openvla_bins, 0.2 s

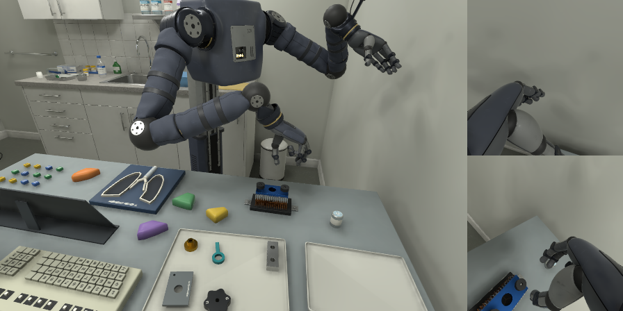R 161 13 748, 1 88 47, 100 -5 7, 47, tips 15 14 125, 24 78 126, 6 76 125, -10 40 66, -21 39 60. L 462 -283 790, 13 93 -34, -95 2 -32, 96, tips 15 12 123, 21 -106 124, 4 -106 125, -13 -107 122, -28 -104 102. Base. Camera 535, 0 -89 -46

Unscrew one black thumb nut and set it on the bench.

128 131 130 128 125 128 118 128 128 128 128 129 128 128 127 128 128 128 128 128 128 128 128 128 128 128 128 128 255 128 128 128 128 128 128 128 128 128 128 128 128 128 128 128 128 128 128
